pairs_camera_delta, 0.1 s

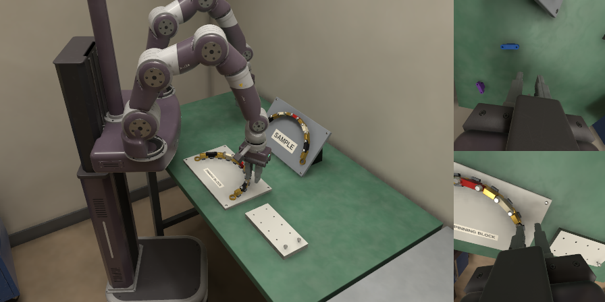R 88 86 1305, -1 81 59, 88 29 -37, 22. L 63 -206 1650, -1 81 59, -77 37 -52, 26. Base. Camera 1753, 1 -81 -59

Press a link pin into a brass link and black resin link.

R: position x=+31 y=+35 z=-47 rotation rx=-0.8 ry=+0.2 rz=-0.2 | L: position x=+0 y=+0 z=+0 rotation rx=+0.0 ry=+0.0 rz=+0.0 | base forward=+0 left=+0 turn_left=+0.0
